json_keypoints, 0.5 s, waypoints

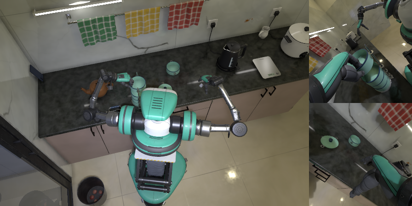R 419 -298 1045, 0 1 -100, 90 43 1, 96, tips 15 -12 123, 21 106 124, 4 106 125, -13 107 122, -28 104 102. L 345 226 1078, 9 -28 -96, -32 90 -30, 0, tips 15 -41 124, 21 -52 125, 7 -51 125, -10 -43 56, -22 -42 51. Base. Camera -648 -70 2518, 52 6 -85, 11 -99 -1
{"right": {"points": [418.6, -299.2, 1165.2, 366.4, -323.1, 1044.9, 471.3, -273.6, 1045.5], "thumb": [14.9, -12.0, 123.1], "index": [21.1, 105.6, 124.2], "middle": [4.0, 106.3, 125.3], "ring": [-12.5, 106.7, 121.6], "little": [-28.1, 104.4, 102.2]}, "left": {"points": [334.6, 259.9, 1192.8, 341.9, 235.1, 1075.2, 348.2, 217.0, 1081.1], "thumb": [14.9, -40.7, 123.8], "index": [21.4, -51.7, 125.4], "middle": [6.7, -51.0, 124.9], "ring": [-10.3, -43.2, 55.9], "little": [-22.0, -41.7, 50.7]}, "base": [0.0, 0.0, 0.000]}

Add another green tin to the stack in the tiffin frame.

{"right": {"points": [418.4, -299.2, 1165.3, 366.2, -323.1, 1045.0, 471.1, -273.6, 1045.6]}, "left": {"points": [335.1, 259.9, 1145.9, 342.5, 235.1, 1028.3, 348.8, 217.0, 1034.2], "thumb": [15.9, -70.7, 107.8], "index": [19.1, -32.8, 115.9], "middle": [4.6, -35.8, 115.7], "ring": [-10.7, -42.7, 55.5], "little": [-21.6, -41.6, 50.6]}, "base": [0.1, 0.0, 0.000]}
